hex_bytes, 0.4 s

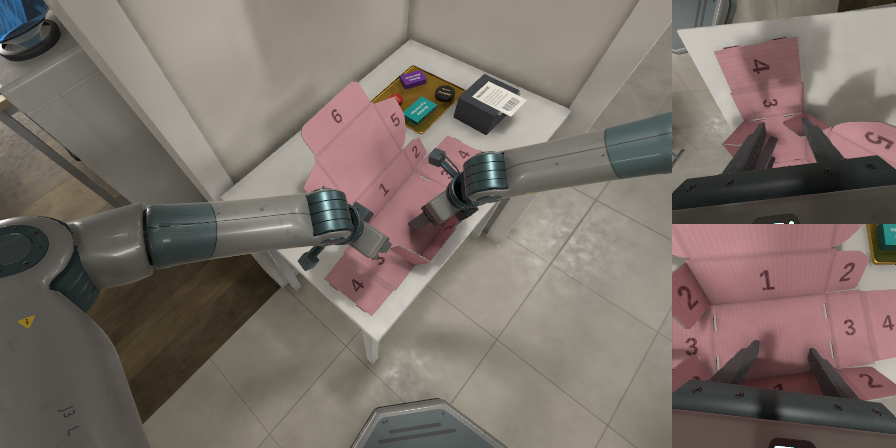R 154 720 405, -20 94 28, 82 0 57, 90. L 10 661 322, 27 91 31, -76 0 65, 67. Base. Camera 1539, -9 88 47, 99 10 0

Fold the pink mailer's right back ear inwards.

7F980F8008008008004AD6C073272A7F39A37FF023800800803
